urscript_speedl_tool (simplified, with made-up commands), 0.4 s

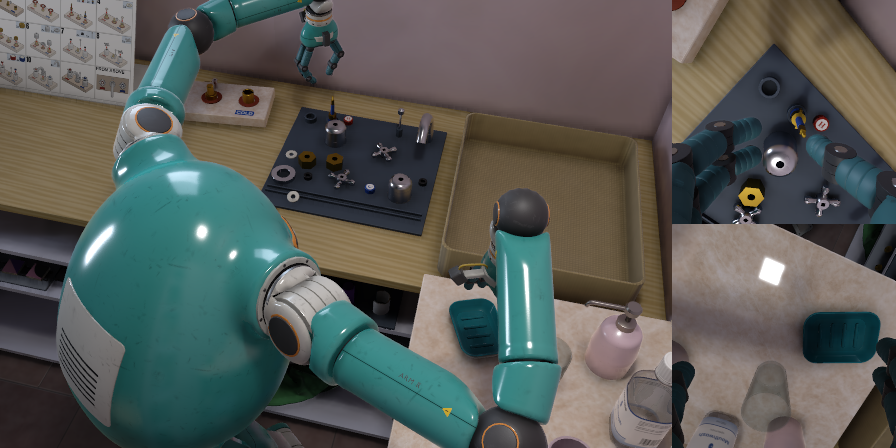R 256 933 677, 0 100 0, -19 0 98, 126, tips 0 -75 146, 12 74 147, -12 74 147. L -26 1028 1466, 1 100 4, 89 -2 46, 32, tips 0 25 145, 12 -24 146, -12 -24 147. Base. Camera 1187, 1 73 68, 100 -1 0

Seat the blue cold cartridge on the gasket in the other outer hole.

right: speedl(in_tool([0.000, 0.000, 0.000, 0.00, 0.00, 0.00]), a=5)
right: rq_move(0)
right: set_thumb([0.000, 0.000, 0.000])
right: set_index([0.000, 0.000, 0.000])
right: set_middle([0.000, 0.000, 0.000])
left: speedl(in_tool([-0.048, 0.052, 0.078, -0.02, 0.02, 0.43]), a=5)
left: rq_move(191)
left: set_thumb([0.000, 0.000, 0.000])
left: set_index([0.000, 0.000, 0.000])
left: set_middle([0.000, 0.000, 0.000])
set_base([0.000, 0.000, 0.000])
